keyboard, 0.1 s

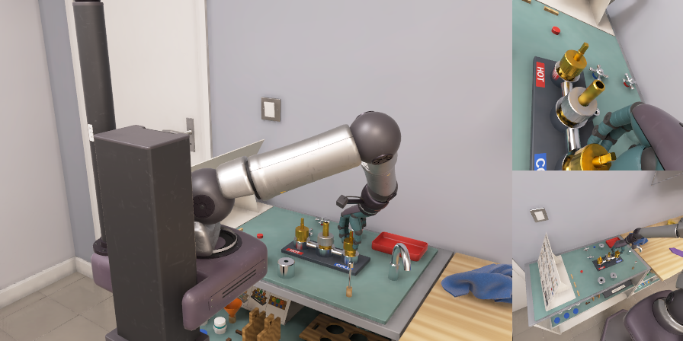R 270 636 1246, 0 100 -1, -33 1 94, 33, tips 15 21 124, 24 70 125, 6 70 125, -10 43 56, -22 42 51. Base. Camera 724, 0 32 95, 100 1 0

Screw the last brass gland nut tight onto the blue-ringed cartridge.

> a1 e11 x15
